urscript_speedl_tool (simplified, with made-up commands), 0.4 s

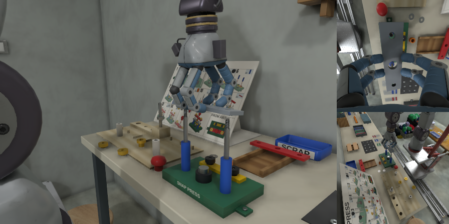R 72 106 478, 5 100 4, 81 -6 59, 33, tips 18 -24 129, 18 24 131, -18 24 131, -18 -24 129. Camera 1104, -1 22 97, 100 2 0

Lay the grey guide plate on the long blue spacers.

speedl(in_tool([0.001, -0.001, 0.019, -0.29, 0.03, 0.00]), a=5)
rq_move(219)
set_thumb([0.000, 0.000, 0.000])
set_index([0.000, 0.000, 0.000])
set_middle([0.000, 0.000, 0.000])
set_ring([0.000, 0.000, 0.000])
